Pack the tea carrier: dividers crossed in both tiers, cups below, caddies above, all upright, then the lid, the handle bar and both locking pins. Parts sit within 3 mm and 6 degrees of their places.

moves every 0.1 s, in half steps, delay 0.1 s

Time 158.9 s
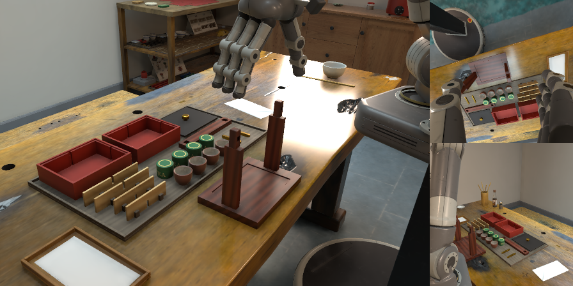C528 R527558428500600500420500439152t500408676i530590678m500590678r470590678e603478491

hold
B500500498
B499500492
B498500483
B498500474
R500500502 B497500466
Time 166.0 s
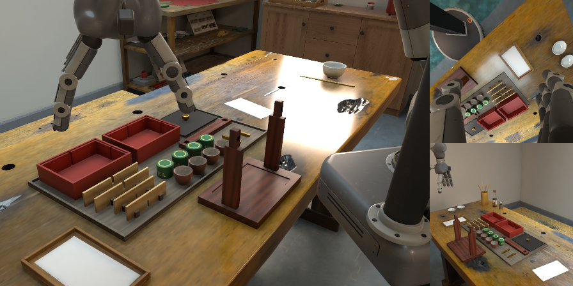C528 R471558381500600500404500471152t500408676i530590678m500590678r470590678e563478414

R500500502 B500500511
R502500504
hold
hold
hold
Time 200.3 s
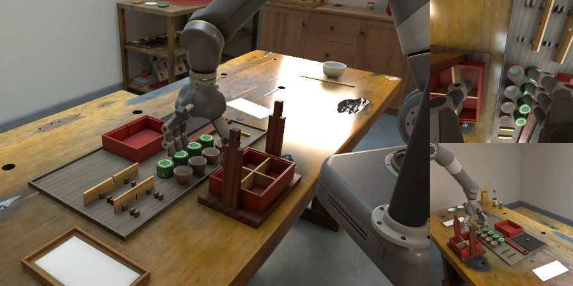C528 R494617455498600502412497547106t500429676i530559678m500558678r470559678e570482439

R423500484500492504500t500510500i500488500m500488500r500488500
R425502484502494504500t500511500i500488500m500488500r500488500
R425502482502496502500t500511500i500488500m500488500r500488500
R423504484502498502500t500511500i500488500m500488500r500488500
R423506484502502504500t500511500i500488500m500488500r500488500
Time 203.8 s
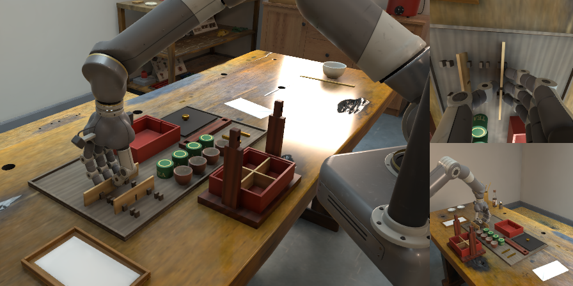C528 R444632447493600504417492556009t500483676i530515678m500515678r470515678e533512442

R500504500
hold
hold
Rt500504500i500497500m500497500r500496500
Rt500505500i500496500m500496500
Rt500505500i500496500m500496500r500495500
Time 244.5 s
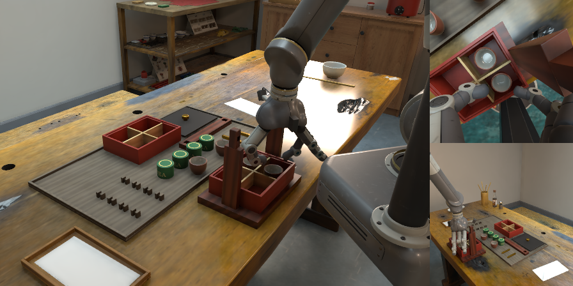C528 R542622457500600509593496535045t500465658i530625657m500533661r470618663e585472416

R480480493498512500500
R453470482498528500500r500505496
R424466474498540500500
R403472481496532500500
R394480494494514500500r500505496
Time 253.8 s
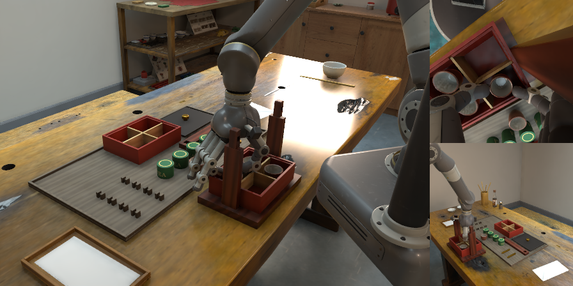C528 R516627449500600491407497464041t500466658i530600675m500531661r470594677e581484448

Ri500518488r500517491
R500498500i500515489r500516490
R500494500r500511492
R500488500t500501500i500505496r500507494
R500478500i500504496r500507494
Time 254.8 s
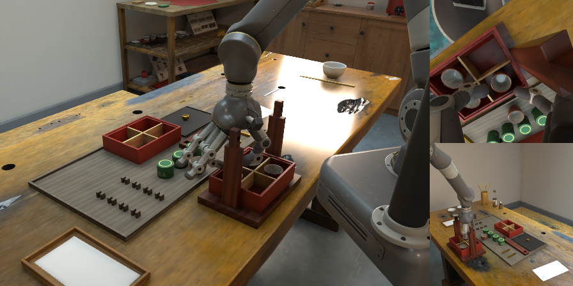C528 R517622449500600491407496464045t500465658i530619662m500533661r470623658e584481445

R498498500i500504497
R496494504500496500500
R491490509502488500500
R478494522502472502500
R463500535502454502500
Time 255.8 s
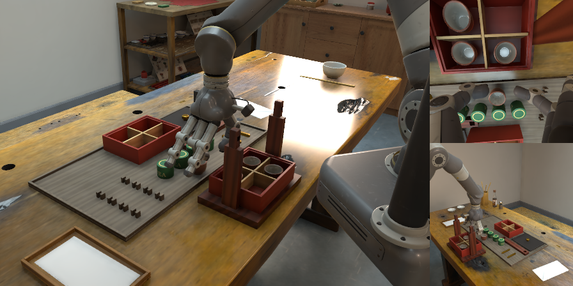C528 R503622462501600495441496419045t500465658i530624658m500533661r470624657e579490457

R459504537502450504500
R474512526502466504500
R487520515502484502500
R496514506502494502500
hold
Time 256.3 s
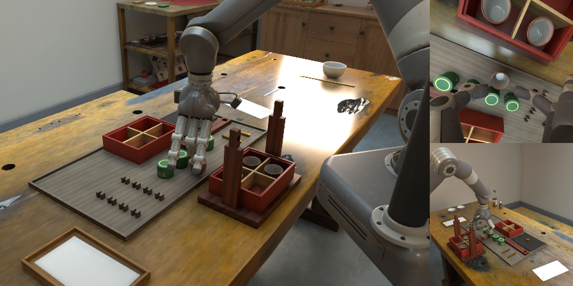C528 R494625471500600496477496403045t500465658i530624658m500533661r470624657e575498466

R502500500
hold
hold
hold
R500506498
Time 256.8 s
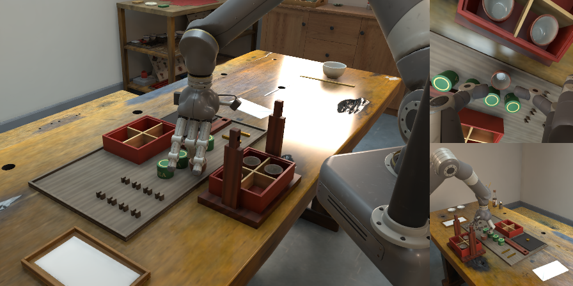C528 R494625471499600497478497402045t500465658i530624658m500533661r470624657e575499466

R500514498
R500522500
R500526500
R500524500
R500516500
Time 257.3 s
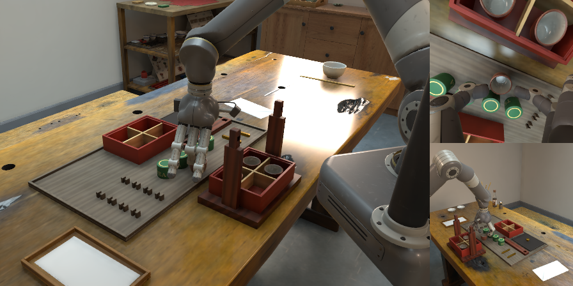C528 R494630471499600497478497403045t500465658i530624658m500533661r470624657e573501467

R502510500
R502508500
hold
hold
Rt500506500m500495500
R500500500t500507500
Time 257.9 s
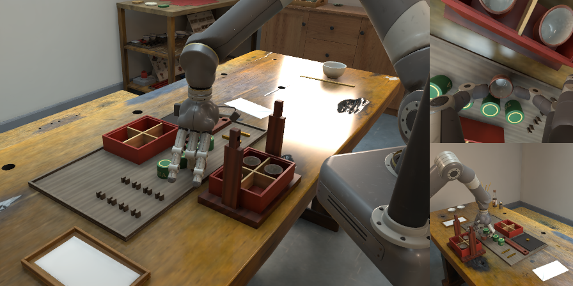C528 R494633471499600497478497402045t500465658i530624658m500533661r470624657e572502468

Rm500494500
Rt500504500m500494500
Rt500500499m500496498
R500502500t500503497i500498502m500492496r500495504
Rt500506496i500494505m500488494r500493506
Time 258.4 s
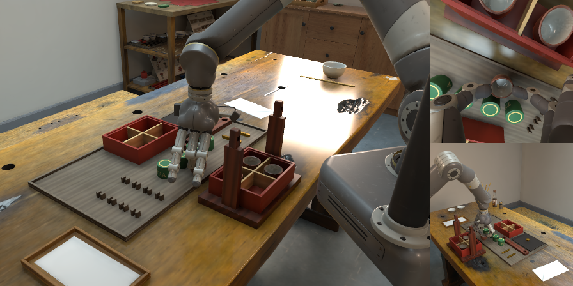C528 R494633471499600497478497402036t500470659i530624658m500529661r470624657e572502468

Ri500490508m500488495r500492506
Rt500508497i500491507m500487495r500492506
Ri500492506r500492506
Ri500492505r500492505
Ri500492505r500492505
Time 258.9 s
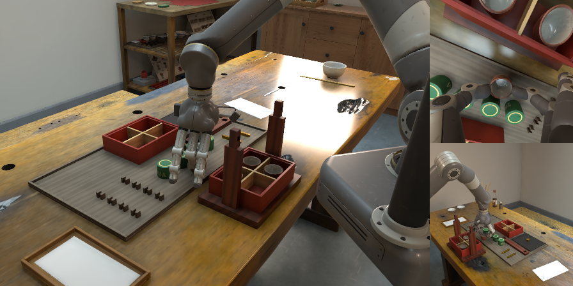C528 R494633471499600497478497402036t500469658i530613666m500529660r470614665e572502468

Ri500492505r500492505
R500496500i500492505r500492505
R500480500i500493504r500492504
R504462504500502500500i500496502r500492504
R522444522500508502500r500493504
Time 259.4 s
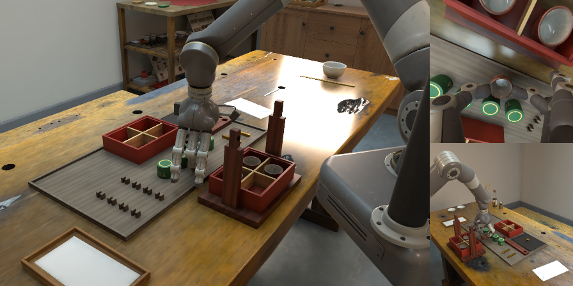C528 R494630471499600497478497403036t500469658i530601674m500529660r470601673e574500467

R540434535500508504500i500498501r500495503e563462485
R561438517500488504500e576460480
R575450488500466502500
R577462462500450502500
R574468445500440502500
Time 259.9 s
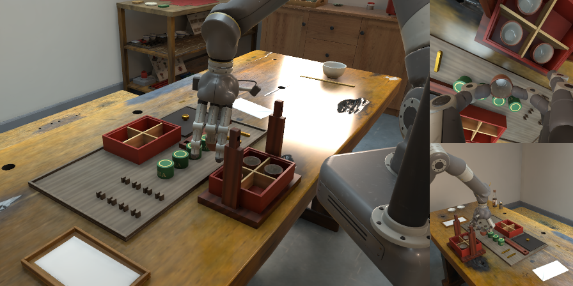C528 R509614473496600497492497400036t500469658i530598675m500529660r470595676e594488459

R575472439500440502500
R571476437498448500500
R560488426498474500500e541466437
R544500417498504502500e522464425
R529512412498532502500e501468426
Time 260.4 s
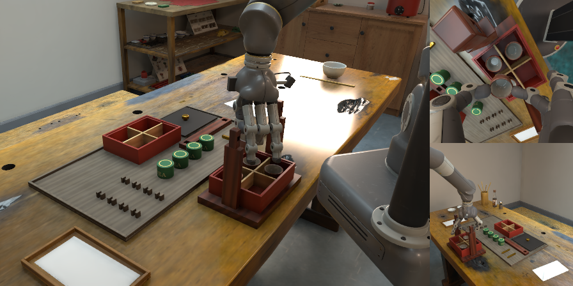C528 R527609455495600496531497405036t500469658i530598675m500529660r470595676e607478441

R516520421498546502500e485474433
R506526446498536502500e479484458
R502526472498520502500e479496488
R499516490498510502500
hold
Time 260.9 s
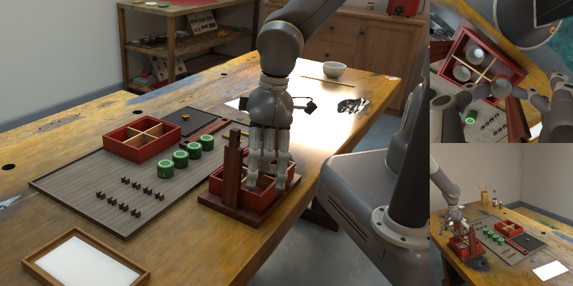C528 R531614440493600497503497400036t500469658i530598675m500529660r470595676e603474430

R500500498
hold
hold
hold
R500504500
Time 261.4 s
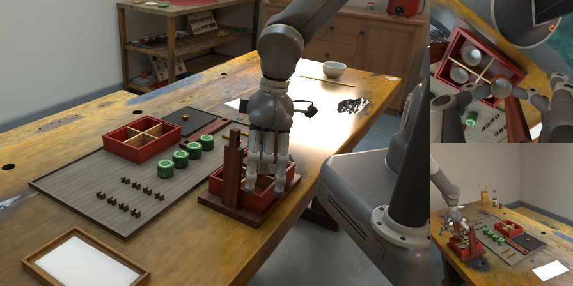C528 R530615440492600497502497400036t500469658i530598675m500529660r470595676e602474431

R500512500
R500526500
R500538500
R500538500
R500534500500498500500
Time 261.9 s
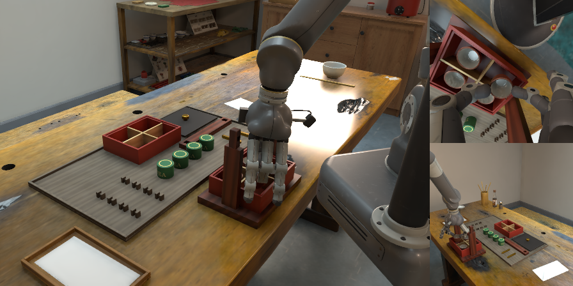C528 R530623440492600496502497400036t500469658i530598675m500529660r470595676e597476437

R502524500
R500516500500500500500
R500510500
R500508500t500506497i500499500m500491496
Rt500502499i500499500m500497499
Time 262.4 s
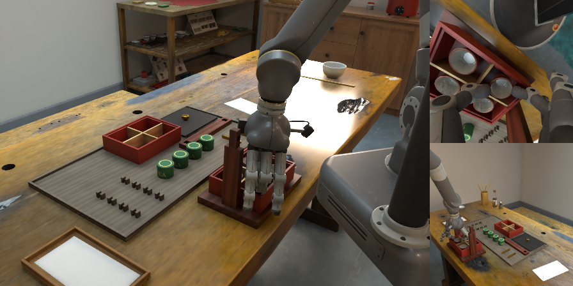C528 R530627440493600496502496400036t500469658i530598675m500529660r470595676e593478441

Rt500499500i500501500m500501500
Rt500498500i500501500m500502500
Rt500496500m500504500
Rt500496500i500506497m500504500r500507497
Ri500514492r500517491
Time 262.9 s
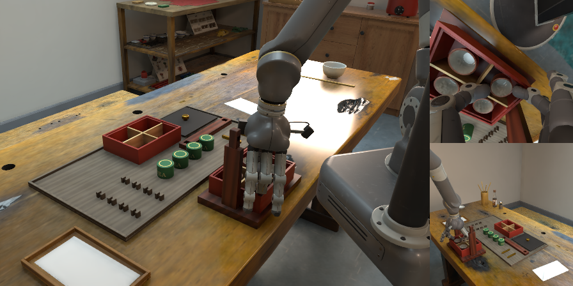C528 R530627440492600496502496400041t500467658i530599675m500531661r470595676e593478441

Ri500514491r500517490
R500498500i500511493r500516489
R500494500i500513490r500514490
R500488500i500514488r500512491
R500480500i500511490r500508494
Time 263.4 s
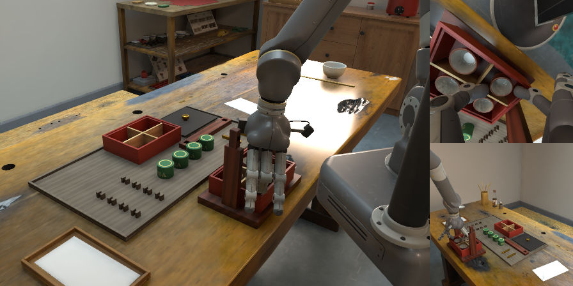C528 R530626440493600496502497400045t500465658i530616665m500533661r470619662e594478441

R500474500i500508493
R502482500i500503497
Ri500503497r500502498
Ri500504496
Ri500505496
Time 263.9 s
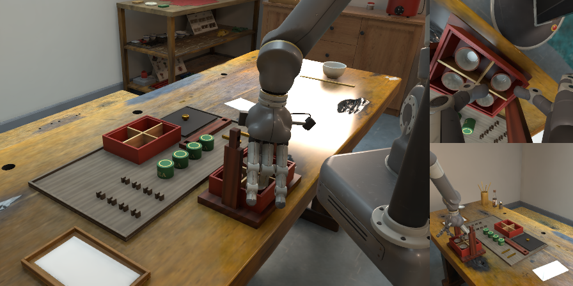C528 R531622440492600496503497400045t500465658i530619662m500533661r470623659e597476437

R500498500i500505496
R500484504500498500500i500505496
R501470512500494500500t500497503i500502498m500505505r500503497
R505468540498478498500t500493511m500513518
R503476570498462496500t500478517m500516515
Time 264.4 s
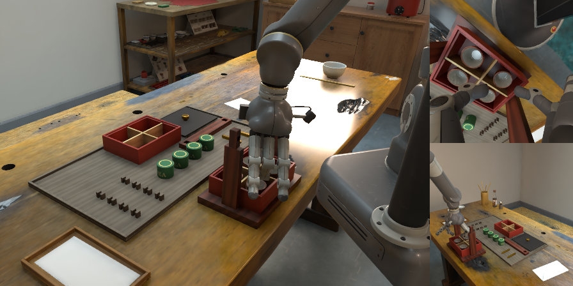C528 R531618442493600496507497400049t500464660i530624657m500536664r470623659e600475435

R489484593496466496500t500477514m500521511
R470488604498480496500t500482508m500515503
R450494603500500496500
R435498593500520494500
R434500573500538496500t500499499
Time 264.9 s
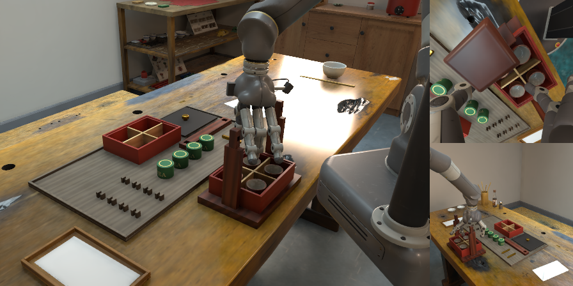C528 R523614468497600492523493403098t500438677i530625657m500560678r470622659e603484453

R444500552500550498500
R464498521502556498500
R478498494502560498500
R485498481502562500500
R490500477500562500500
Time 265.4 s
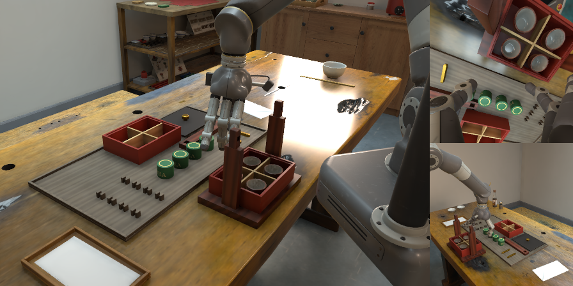C528 R512614475496600494467493406099t500438676i530625657m500560678r470622659e591487457

R492500479500560500500
R492498477500560500500
R492498477500560500500
R492498479498560500500
R490498479498560502500
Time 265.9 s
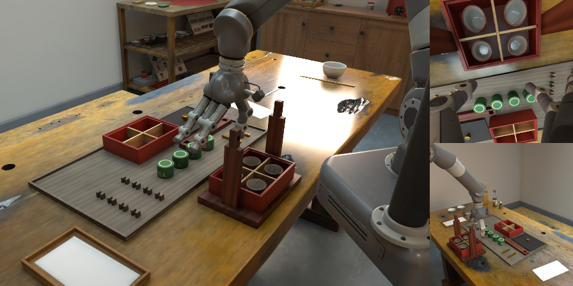C528 R510614470494600496424493436099t500438676i530625657m500560678r470622659e588483450

R490498477500562502500
R492498477500562500500
R490498477498560500500
R490498479498560500500
R492500477500560500500
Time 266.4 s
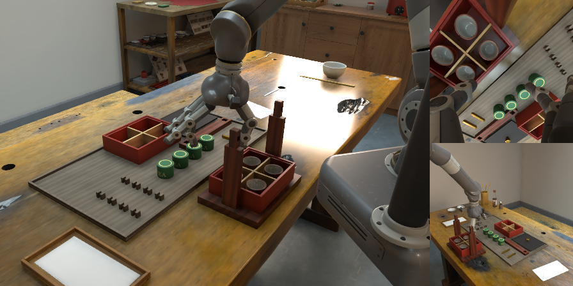C528 R506613463492600500400492496099t500438676i530625657m500560678r470622659e582479439

R492500477500560502500
R490498477500560502500
R489500481500554500500
R493506483500546500500
R497516490500530500500
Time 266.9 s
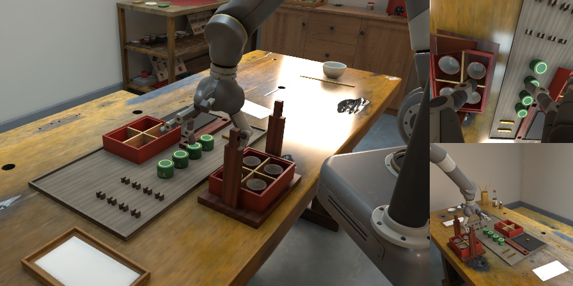C528 R504614458493600504413491548099t500438676i530625657m500560678r470622659e578477432

R498524496500514500500
R498518498
hold
R502500500500500502500
hold
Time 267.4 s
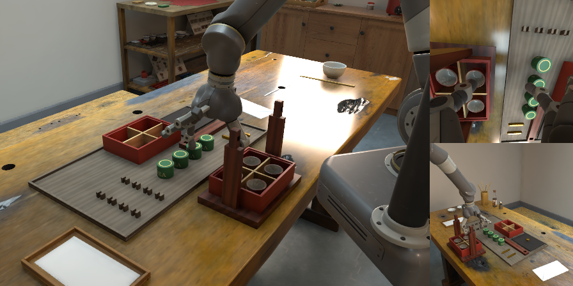C528 R504617457493600505416491554099t500438676i530625657m500560678r470622659e576479434

R500500500500500500500
R500500500
R500504500
R500512502
R500526500
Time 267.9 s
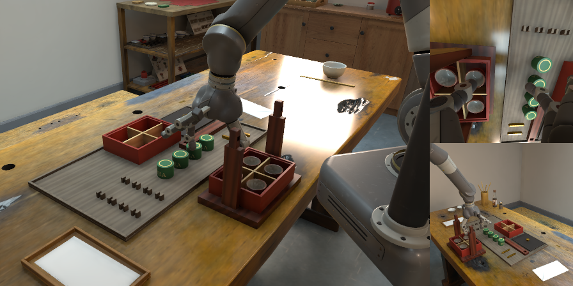C528 R504618457492600505416491554099t500438676i530625657m500560678r470622659e576479434

R500538498
R500536500
R500528500
R500518500
R500512500
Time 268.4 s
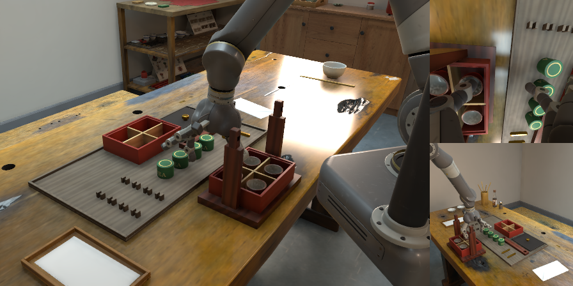C528 R504627457493600505416491554099t500438676i530625657m500560678r470622659e570482438

R500508500
R502506500
R502502498
R502500494
R503500492
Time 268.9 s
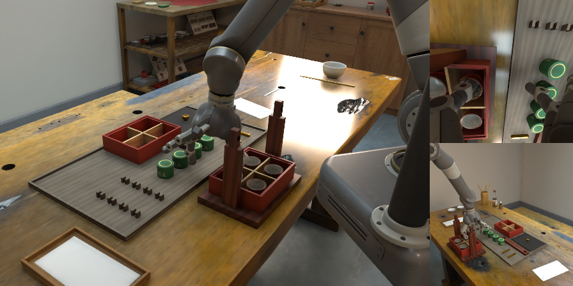C528 R504629457492600505416491554099t500438676i530625657m500560678r470622659e569483439

R502498494
R500492500
R498484506
R500470504
R500458502
